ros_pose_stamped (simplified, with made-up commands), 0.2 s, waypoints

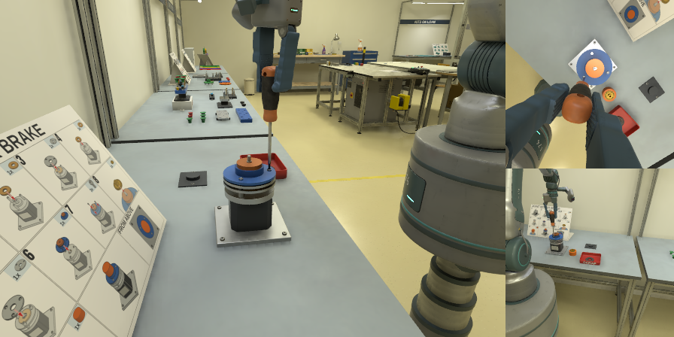R 527 215 296, 2 2 -100, 78 -62 0, 31. Base. Camera 437 813 376, 18 -91 -38, -98 -19 0
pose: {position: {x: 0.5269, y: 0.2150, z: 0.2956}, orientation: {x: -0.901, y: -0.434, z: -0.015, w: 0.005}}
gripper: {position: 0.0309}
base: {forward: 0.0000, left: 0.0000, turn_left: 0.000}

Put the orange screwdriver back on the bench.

pose: {position: {x: 0.5275, y: 0.2144, z: 0.3049}, orientation: {x: -0.901, y: -0.434, z: -0.016, w: 0.001}}
gripper: {position: 0.0217}
